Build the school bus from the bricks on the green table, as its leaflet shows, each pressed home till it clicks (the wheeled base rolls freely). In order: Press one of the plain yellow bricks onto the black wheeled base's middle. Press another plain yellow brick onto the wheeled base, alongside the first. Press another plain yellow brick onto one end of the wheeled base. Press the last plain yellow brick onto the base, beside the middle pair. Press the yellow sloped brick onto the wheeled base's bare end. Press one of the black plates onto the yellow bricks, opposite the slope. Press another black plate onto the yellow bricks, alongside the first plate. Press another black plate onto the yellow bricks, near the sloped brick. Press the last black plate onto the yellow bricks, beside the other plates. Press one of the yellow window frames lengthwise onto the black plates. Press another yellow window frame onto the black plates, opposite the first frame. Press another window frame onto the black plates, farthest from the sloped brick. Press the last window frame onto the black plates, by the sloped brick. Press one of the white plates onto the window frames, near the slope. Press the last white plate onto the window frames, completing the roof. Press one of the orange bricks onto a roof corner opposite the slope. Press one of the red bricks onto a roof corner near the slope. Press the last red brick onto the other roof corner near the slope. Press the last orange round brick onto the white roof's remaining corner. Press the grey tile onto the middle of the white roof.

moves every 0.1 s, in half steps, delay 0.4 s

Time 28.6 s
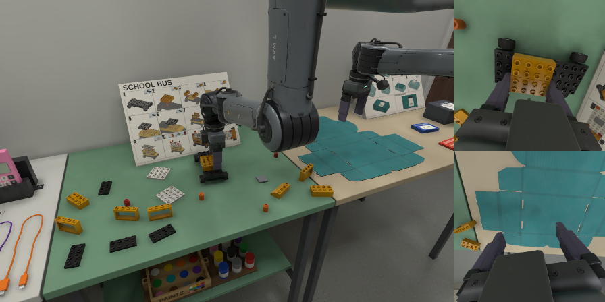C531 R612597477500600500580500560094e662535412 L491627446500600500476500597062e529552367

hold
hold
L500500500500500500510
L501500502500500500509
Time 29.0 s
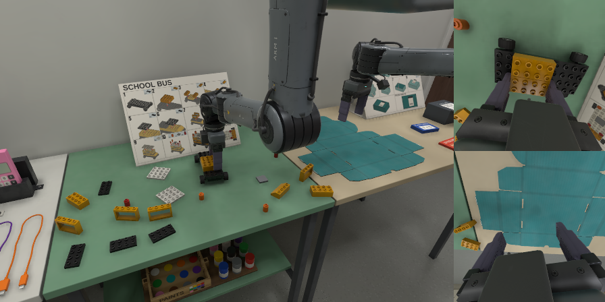C531 R612597477500600500580500560094e662535412 L491627445500600500475500597062e530552366

hold
L500500500
hold
hold
hold
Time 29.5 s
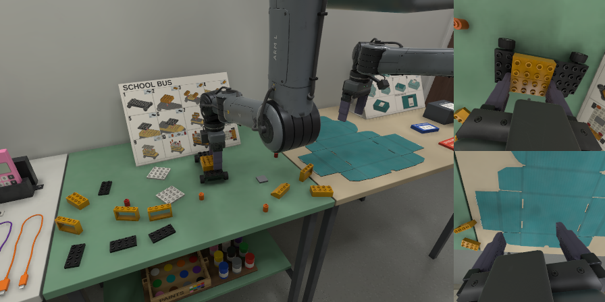C531 R612597477500600500580500560094e662535412 L491627445500600500475500597069e530552367

hold
L500482500
L504464499500502500500
L519462493500514500500
L542468485500528500503
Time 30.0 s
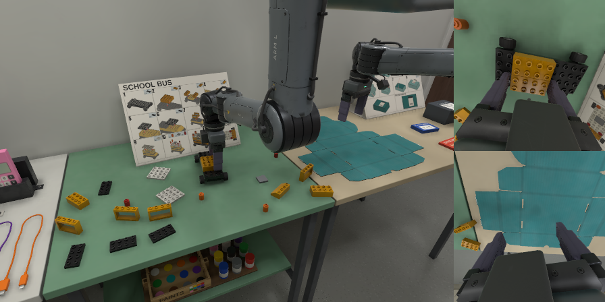C531 R612597477500600500580500560094e662535412 L491627445500600500475500597071e530552367

L574484474500550500500
L599502466500566500500
L612510462500574500500
L614508462500576500500
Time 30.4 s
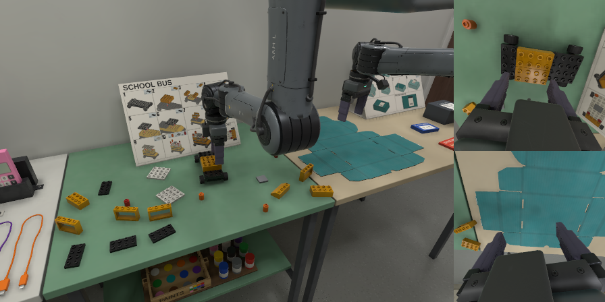C531 R611597477500600500580500560094e662535412 L494620444500600500483500599071e529552363

L614508462499576498500
L615508464499576498500
L615506466500576500500
L613506464500576500500
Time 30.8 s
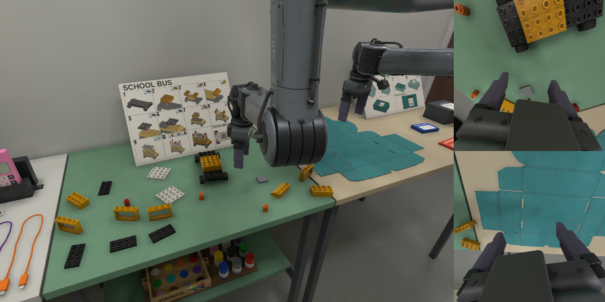C531 R612597477500600500580500560094e662535412 L516620437500600500533500594074e528550350

L614508462499576498500
L614508462499574498500
L607510466499570498500
L596514471499560498500
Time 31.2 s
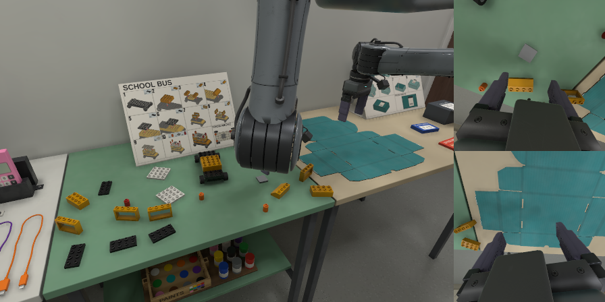C531 R612597477500600500580500560094e662535412 L542621428499600500580501560074e518548343

L575516478500536500500
L548512487500512500500
L522506496
L506502498
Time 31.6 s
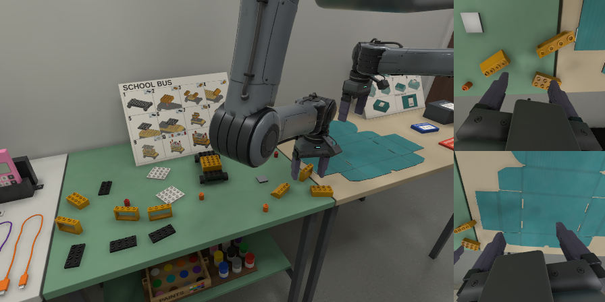C531 R612597477500600500580500560094e662535412 L566623419500600500600500509074e509549350

hold
hold
L501520502
L502540501e502502514
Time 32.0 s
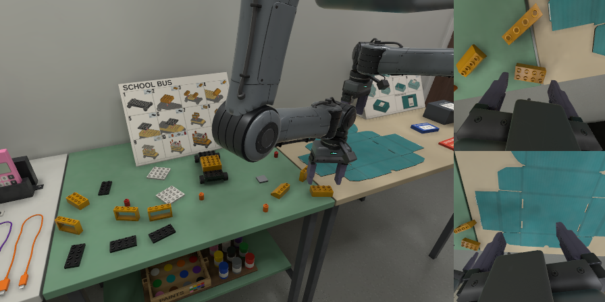C531 R612597477500600500580500560094e662535412 L575625417500600500600500498074e510550357

L502540501
L500532500
L499520498
L500510500
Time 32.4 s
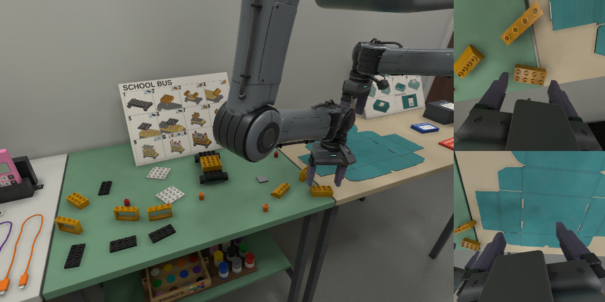C531 R612597477500600500580500560094e662535412 L575628417500600500600500499074e510550357

hold
hold
L500500500500500500478
hold
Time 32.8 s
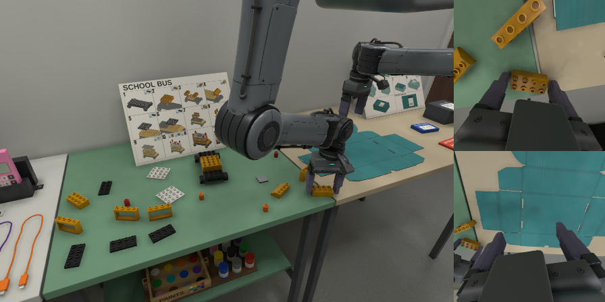C531 R612597477500600500580500560094e662535412 L575634417500600500600500499074e511551360

L500502500
hold
hold
hold
hold
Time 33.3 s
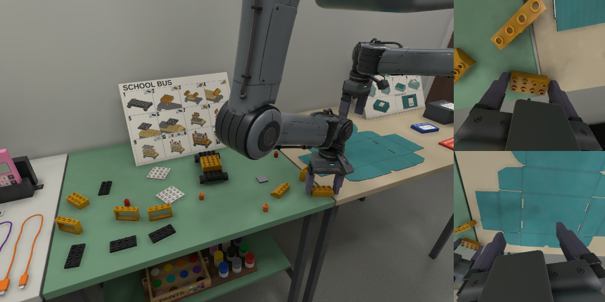C531 R612597477500600500580500560094e662535412 L575635417500600500600500499069e511551360

hold
L500484500
L496468501
L482454503500498500500
L462448506500494500500
L431454512500492500500
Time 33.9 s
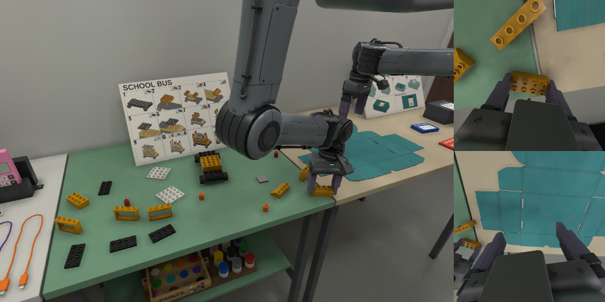C531 R612597477500600500580500560094e662535412 L575634417500600500600500499062e511551360

L401466518500492500500
L386480522500490500500
L384490522500488500500
L382492525501490502500
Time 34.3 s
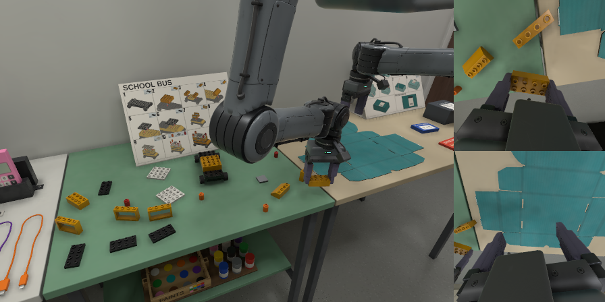C531 R612597477500600500580500560094e662535412 L569624418500600500600500502062e509550355

L382494525501490502500
L380494525501490502500
L380494523501488502500
L380494523501488502500
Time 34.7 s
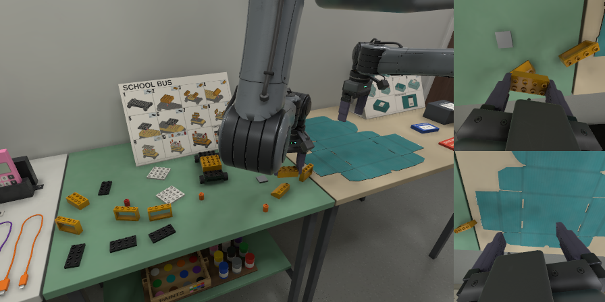C531 R612597477500600500580500560094e662535412 L544620423501600500600499509062e512546341

L382494523500490500500
L388496521500490500500
L400500520501492502500
L424508518501496502500
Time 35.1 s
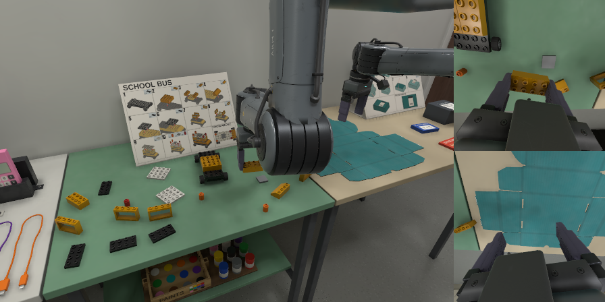C531 R612597477500600500580500560094e662535412 L517618427500600500598500517062e526547339

L454512512500498500500
L479508506
hold
hold
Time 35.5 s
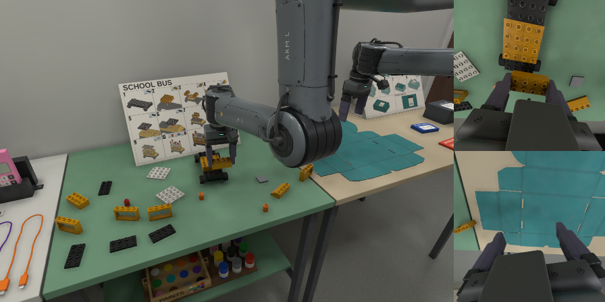C531 R612597477500600500580500560094e662535412 L494618431500600500597500523062e533550351

hold
L502508499
L501514498
L499516496
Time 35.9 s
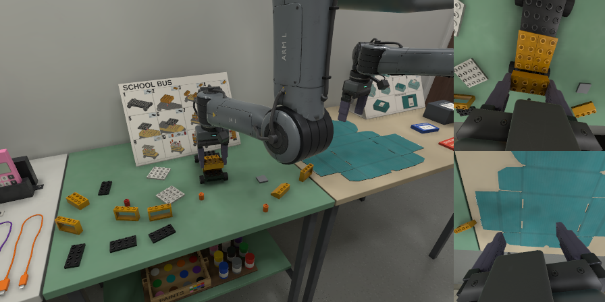C531 R612597477500600500580500560094e662535412 L490620432500600500597500524062e531551355

L499518498
L501516502
L501512504
L499508504
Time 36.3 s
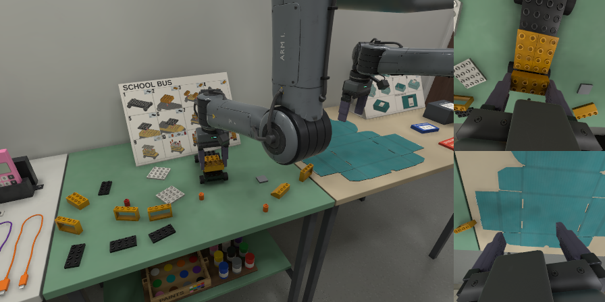C531 R612597477500600500580500560094e662535412 L490622432500600500597500524062e530551355

L500506500
L500504500
L500504500
hold
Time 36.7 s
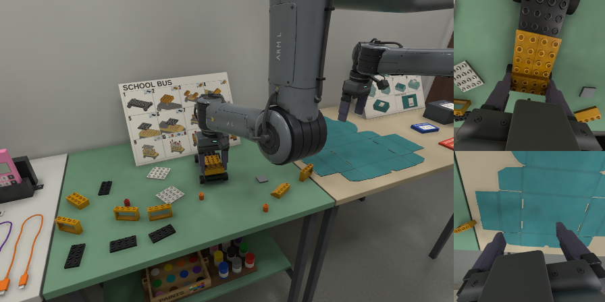C531 R612597477500600500580500560094e662535412 L490625432500600500597500524062e528551355

L500502500
hold
L500502500500502500500
hold
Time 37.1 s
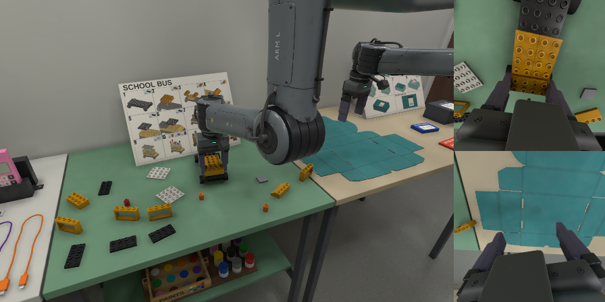C531 R612597477500600500580500560094e662535412 L490626433500600500597500524062e528551355

L499502498500500500500
hold
L500502500
hold
L500498500
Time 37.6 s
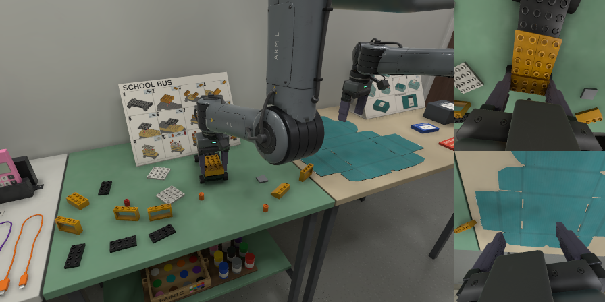C531 R612597477500600500580500560094e662535412 L490626433500600500597500523062e527551354

L500496500
hold
L500500500
L500502500
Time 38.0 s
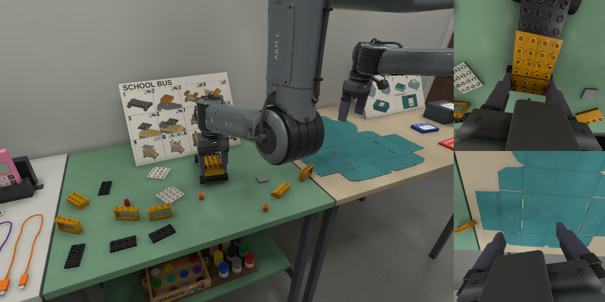C531 R612597477500600500580500560094e662535412 L490626432500600500597500524062e527551354

L500504500
hold
hold
hold
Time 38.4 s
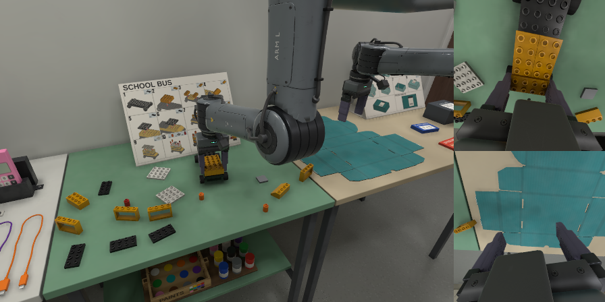C531 R612597477500600500580500560094e662535412 L490626432500600500597500524062e527551354

L499510498
L499516498
L499522496
L500528494
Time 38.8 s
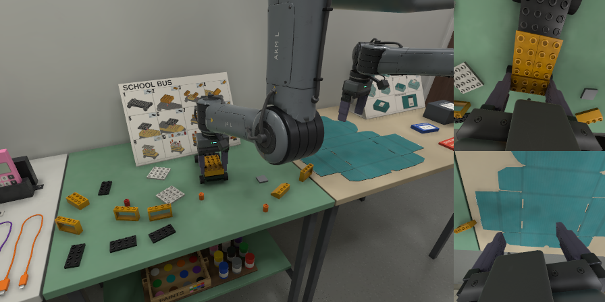C531 R612597477500600500580500560094e662535412 L490626433500600500597500524062e527551354

hold
hold
L501512489
L501502489
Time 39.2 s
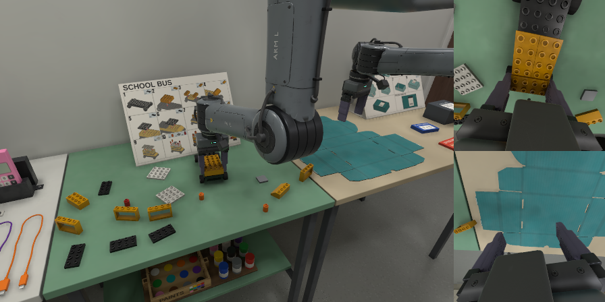C531 R611597477500600500580500560094e662535411 L489627433500600501597500524062e527551355

L500500494
hold
hold
hold
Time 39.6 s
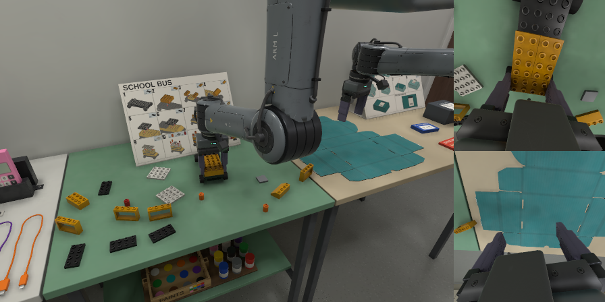C531 R611598477500600500580500560094e662535411 L490627433500600500597500524062e526551355

hold
L500500500500498500510
L500500500500500500509
hold
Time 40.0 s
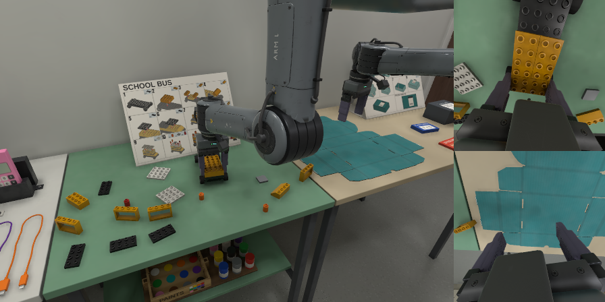C531 R612597477500600500580500560094e662535412 L490627432500600500597500524062e527551354

hold
hold
hold
hold
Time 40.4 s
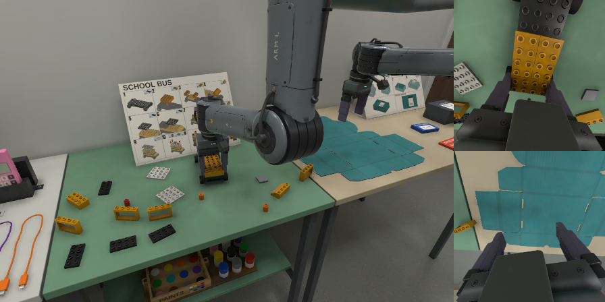C531 R612597477500600500580500560094e662535412 L490627432500600500597500524062e527551354

hold
L500482500
L496462499500496500500
L478456495500484500500
L456460489500468500503
L422474479500444500500
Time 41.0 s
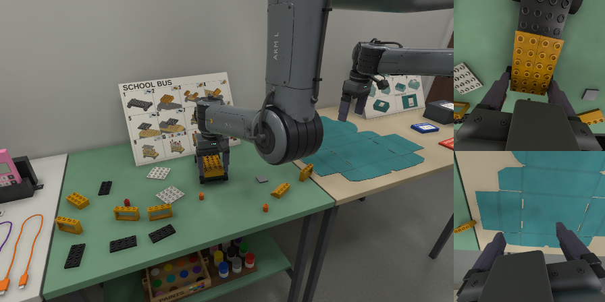C531 R612597477500600500580500560094e662535412 L490627432500600500597500524071e527551354

L395486470500424500500
L384492466498416501500
L382494467498416501500
L380494467501416502500
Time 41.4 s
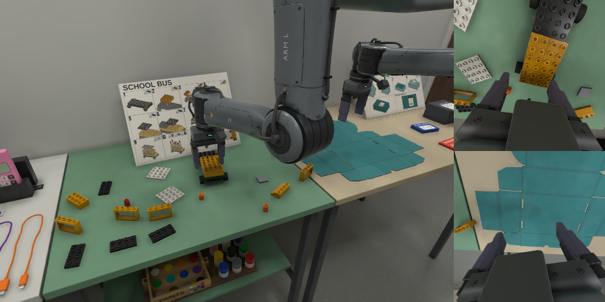C531 R612597477500600500580500560094e662535412 L485618431500600500593500536071e532551357

L378494468501414502500
L377494466498414501500
L378492468498416501500
L380492467499416502500
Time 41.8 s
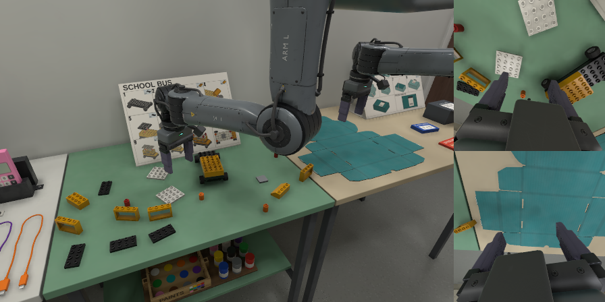C531 R612597477500600500580500560094e662535412 L460616424501600500556500583074e529552367

L382494467499416502500
L380494467499416502500
L380492467501416502500
L386492468501424502500
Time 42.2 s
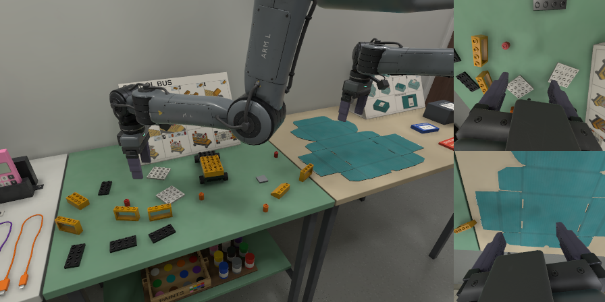C531 R612597477500600500580500560094e662535411 L434615417501600500494500600074e514552376

L397494471498436501500
L422496479498462501500
L448496485
L477500492
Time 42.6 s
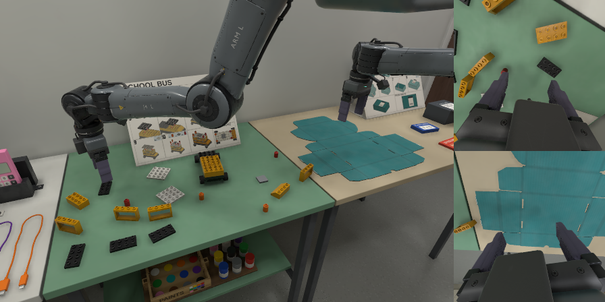C531 R612597477500600500580500560094e662535411 L408613410500600501434500576074e493545383

L493500498
hold
hold
R500502500 Le504506493
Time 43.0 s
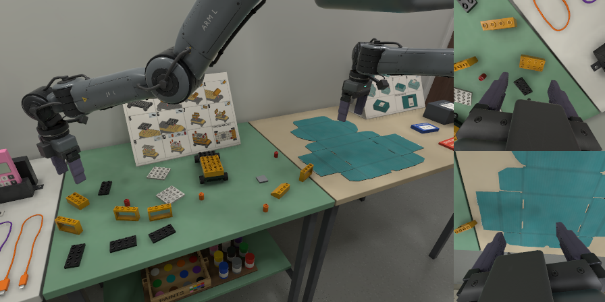C531 R611597477500600500580500560094e662535411 L390612405501600500414500552074e475534387

R500510500e499510498 L502512499e502514493
R500526500e499526498 L502528499e501528498
R500540500e498538499 L501540502e500538500
R500546500e492544494 L501546502e498540501
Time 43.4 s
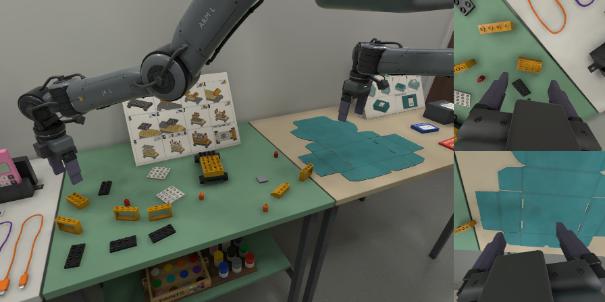C531 R612597477500600500580500560094e662535412 L389612404500600500415500552074e474534387

R502544499e495542495 L498542501e498540501
R500534500e510538508 L498532501e502542499
R500518500e513522511 L500518500e504528499
Re505506505
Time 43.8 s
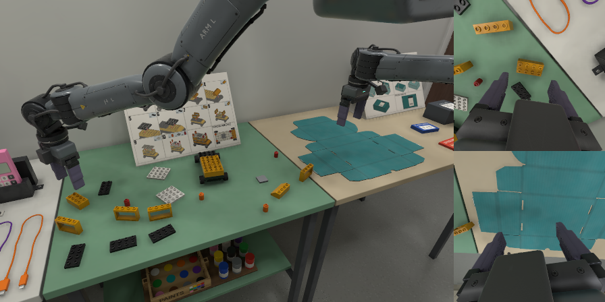C531 R611603477500600500580500560094e661540411 L389618404500600500415500552074e474539386

R500500500
hold
hold
L500520500
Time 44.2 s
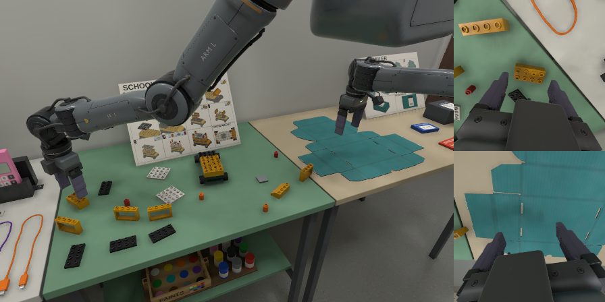C531 R612610477500600500580500560094e662548412 L389625404500600500415500552074e474547386

L498540499
L498540499
L499532498
L500520500
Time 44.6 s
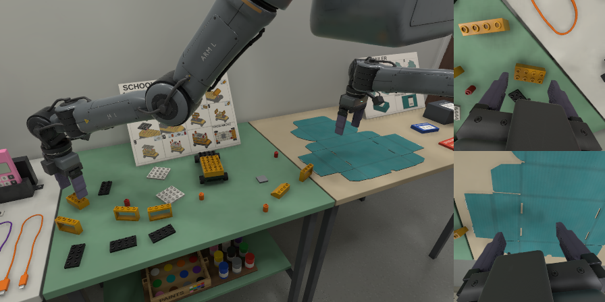C531 R612610477500600500580500560094e662548412 L389625404500600500415500552074e474547386

R500500500 L500512500
hold
hold
L500500500500498500478
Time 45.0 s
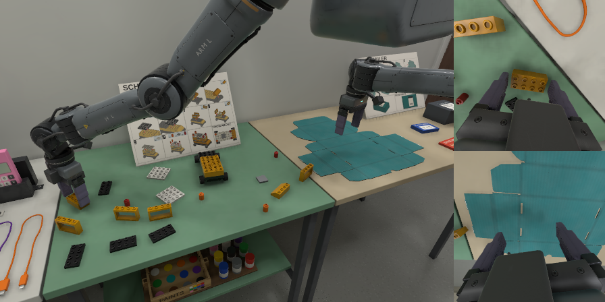C531 R612610477500600500580500560094e662548411 L389633404500600500415500552074e470543387

hold
hold
hold
hold
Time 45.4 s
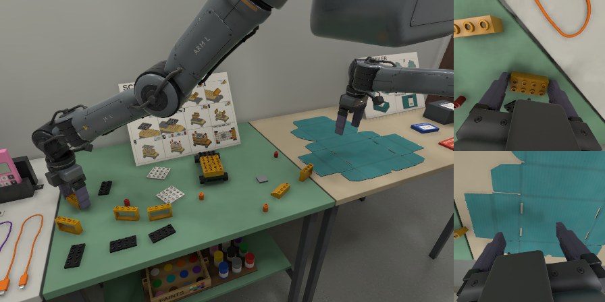C531 R612610477500600500580500560094e662548412 L389635404500600500415500552074e469542387

hold
hold
hold
L500486500
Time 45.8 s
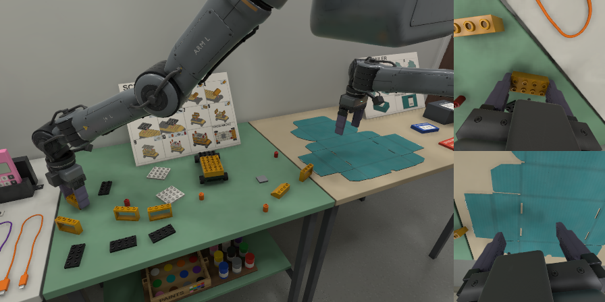C531 R612610477500600500580500560094e662548412 L389635404500600500414500552063e469542387

L502470501500502500500
L519462509500514500500
L538464519500528500500
L567474536500548500500
L589482549500566500500
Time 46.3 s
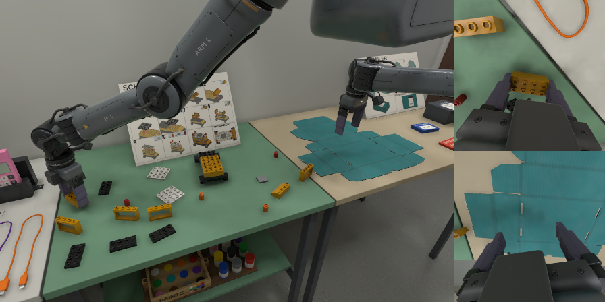C531 R612610477500600500580500560094e662548412 L389632404500600500414500552062e470543387

L603490554499574498500
L603490554499576498500
L602490556499576498500
L602490556501578498500
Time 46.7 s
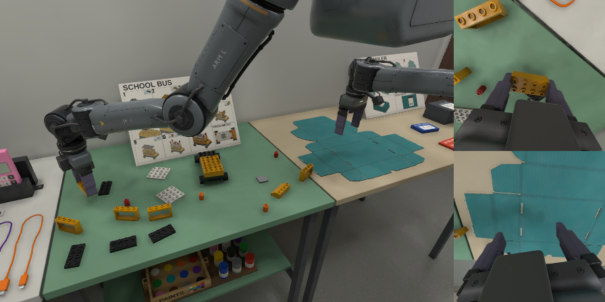C531 R611610477500600500580500560094e662548412 L399625410499600500432499573062e482553385

L602490556501578498500
L602490556500576500500
L601490554500576500500
L601490554499576498500
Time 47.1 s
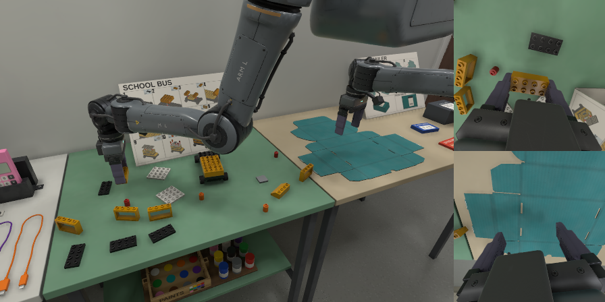C531 R612610477500600500580500560094e662548412 L422623422500600500483500599062e501561381

L599490555499574498500
L599490555500574500500
L601492554502574499500
L601494554501574498500
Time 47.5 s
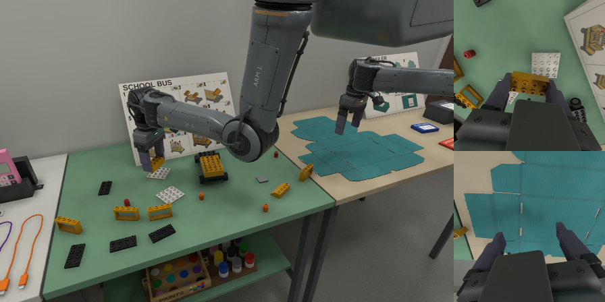C531 R612610477500600500580500560094e662548412 L444620434500600500541500591062e514564378

L594498552499564498500
L582502545500552500500
L560508532500530500500
L536512519
